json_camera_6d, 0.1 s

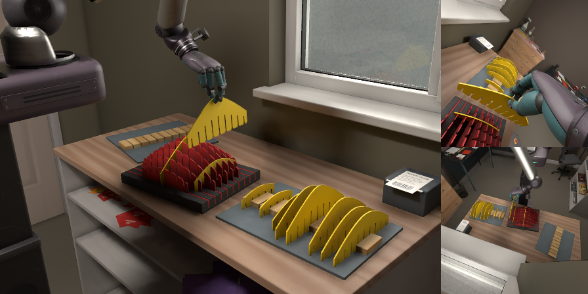R -14 -135 1277, 17 95 26, 73 6 -68, 0, tips 16 41 124, 24 54 125, 6 54 125, -10 42 56, -22 42 51. Base. Camera 632, -4 -93 -37
{"arm": {"position": [-0.014, -0.135, 1.277], "rotation": [0.662, -0.304, 0.685, 0.730, 0.058, -0.680], "gripper": 0.000, "thumb": [0.016, 0.041, 0.124], "index": [0.024, 0.054, 0.125], "middle": [0.006, 0.054, 0.125], "ring": [-0.010, 0.042, 0.056], "little": [-0.022, 0.042, 0.051]}, "base": [0.000, 0.000, 0.000]}

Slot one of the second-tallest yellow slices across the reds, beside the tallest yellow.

{"arm": {"position": [-0.064, -0.151, 1.316], "rotation": [0.646, -0.306, 0.699, 0.747, 0.070, -0.661], "gripper": 0.000, "thumb": [0.017, 0.053, 0.120], "index": [0.022, 0.048, 0.123], "middle": [0.006, 0.047, 0.121], "ring": [-0.010, 0.042, 0.057], "little": [-0.021, 0.041, 0.051]}, "base": [0.000, 0.000, 0.000]}
